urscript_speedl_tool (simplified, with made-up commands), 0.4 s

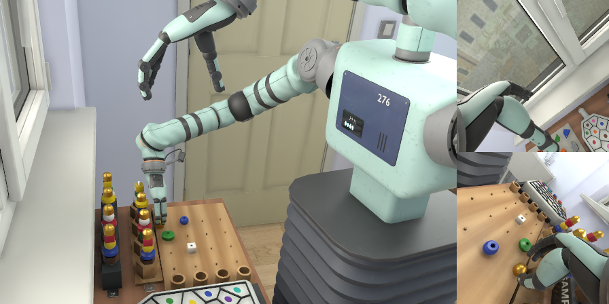R -132 660 912, 0 100 0, 18 0 -98, 33, tips 13 17 104, 20 62 105, 6 63 105. L -45 175 528, 0 100 0, 93 0 37, 81, tips 13 10 103, 18 -89 104, 3 -90 105. Base. Camera 705, 3 45 89, 100 -8 0

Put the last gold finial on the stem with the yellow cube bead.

right: speedl(in_tool([0.000, -0.001, 0.050, 0.00, 0.00, 0.00]), a=5)
right: rq_move(152)
right: set_thumb([-0.001, -0.015, 0.000])
right: set_index([0.000, 0.007, 0.000])
right: set_middle([0.000, 0.003, 0.002])
left: speedl(in_tool([0.000, 0.000, 0.000, 0.00, 0.00, 0.00]), a=5)
left: rq_move(0)
left: set_thumb([0.000, 0.000, 0.000])
left: set_index([0.000, 0.000, 0.000])
left: set_middle([0.000, 0.000, 0.000])
set_base([0.000, 0.000, 0.000])
